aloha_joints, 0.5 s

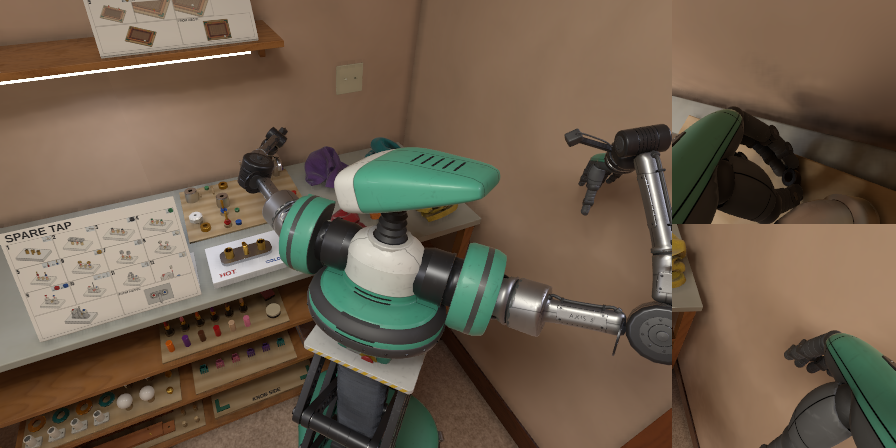R joints 52 109 11 112 113 -97 24, 331 -372 388, 0 0 -100, 100 0 0, 96, tips 15 -12 123, 21 106 124, 4 106 125, -13 107 122, -28 104 102. L joints 111 63 -121 49 70 -75 90, 512 700 24, 0 0 -100, 14 -99 0, 14, tips 15 -31 125, 24 -60 125, 6 -61 125, -10 -40 66, -21 -39 60. Torso joints 209. Base. Camera -561 -164 920, 68 33 -66, 43 -90 0
[1.935, 1.105, -2.110, 0.857, 1.217, -1.302, 1.565, 0.15, 0.015, -0.031, 0.125, 0.024, -0.060, 0.125, 0.006, -0.061, 0.125, -0.010, -0.040, 0.066, -0.021, -0.039, 0.060, 0.901, 1.900, 0.187, 1.956, 1.980, -1.693, 0.425, 1.00, 0.015, -0.012, 0.123, 0.021, 0.106, 0.124, 0.004, 0.106, 0.125, -0.013, 0.107, 0.122, -0.028, 0.104, 0.102, 0.209, 0.000, 0.000, 0.000]

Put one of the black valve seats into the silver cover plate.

[1.958, 1.111, -2.103, 0.866, 1.204, -1.324, 1.555, 0.00, 0.016, -0.044, 0.121, 0.023, -0.053, 0.124, 0.006, -0.055, 0.123, -0.010, -0.040, 0.061, -0.020, -0.041, 0.055, 0.902, 1.899, 0.186, 1.956, 1.980, -1.694, 0.425, 1.00, 0.015, -0.012, 0.123, 0.021, 0.106, 0.124, 0.004, 0.106, 0.125, -0.013, 0.107, 0.122, -0.028, 0.104, 0.102, 0.209, 0.000, 0.000, 0.000]
